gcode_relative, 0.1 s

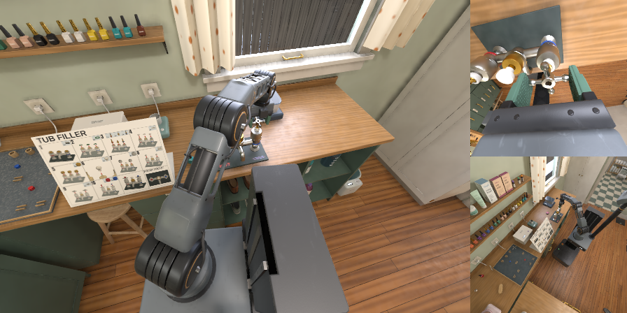R -220 -519 192, 0 0 -100, -98 -18 0, 65. Base. Head -95 52. Camera -67 91 739, -5 -61 -79, -100 9 0

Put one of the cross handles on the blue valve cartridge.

G91 G1 X0.0 Y-0.2 Z-1.1 A0.0 B0.0 C0.0 S55.2
